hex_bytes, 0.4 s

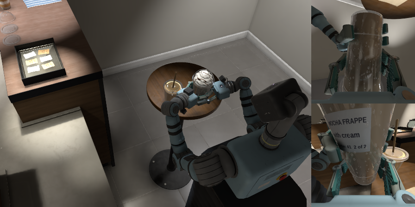R 241 976 901, -95 21 -25, -24 7 97, 67. L 257 923 910, 70 15 70, -71 7 70, 78. Camera 1305, 3 75 66, 100 -4 0

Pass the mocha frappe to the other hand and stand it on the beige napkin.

80080080080080080078680A8048018008077EC001
